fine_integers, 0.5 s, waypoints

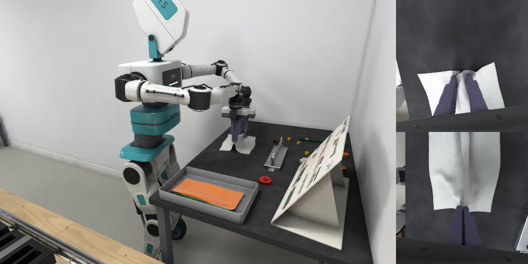R 444 64 66, 0 0 -100, 99 -14 0, 2. L 454 261 14, 0 0 -100, 100 -6 0, 20. Base. Camera 658 -1074 538, -32 88 -35, 94 33 -3
44444,6438,6560,23726,20524,-10,237,45415,26148,1368,-22833,-21516,-10,2018,0,0,0

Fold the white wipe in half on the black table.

44491,6419,6203,23723,20514,-17,123,45427,26143,1165,-22833,-21517,-20,3823,1,0,1
